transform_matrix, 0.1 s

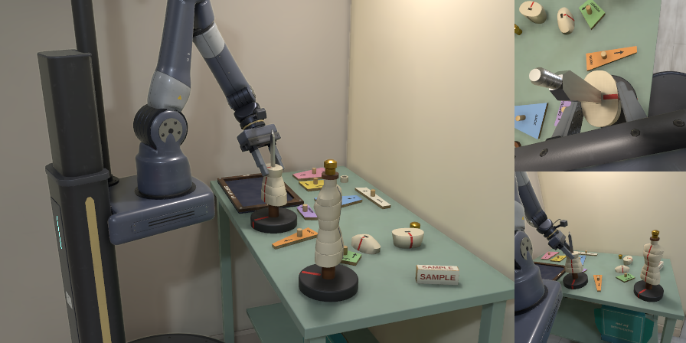R 327 -121 165, 7 -57 -82, -99 -11 0, 46. Base. Camera -508 -1314 638, 52 79 -31, 83 -56 -2
matrix: 0.090 -0.994 0.065 0.327 -0.814 -0.111 -0.570 -0.121 0.574 -0.002 -0.819 0.165; gripper: 0.046
base: 0.000 0.000 0.000

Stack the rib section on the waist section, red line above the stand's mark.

matrix: 0.090 -0.994 0.066 0.327 -0.815 -0.112 -0.569 -0.121 0.572 -0.002 -0.820 0.162; gripper: 0.041
